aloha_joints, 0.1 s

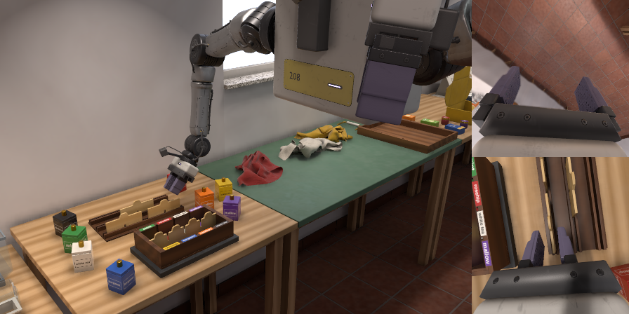R joints -35 76 -44 86 -94 -29 -12, 161 -582 101, 64 4 -77, 7 -100 0, 26. L joints -9 119 19 113 -65 77 -22, 429 419 670, 19 -2 -98, -77 -62 -13, 94. Torso joints 582. Camera 797 691 785, -54 -76 -37, -81 58 0
[-0.155, 2.070, 0.336, 1.968, -1.130, 1.342, -0.380, 1.00, -0.614, 1.327, -0.773, 1.508, -1.637, -0.514, -0.202, 0.28, 0.582]

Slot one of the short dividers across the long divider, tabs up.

[-0.155, 2.070, 0.336, 1.968, -1.130, 1.342, -0.380, 1.00, -0.555, 1.266, -0.785, 1.440, -1.705, -0.470, -0.153, 0.28, 0.582]
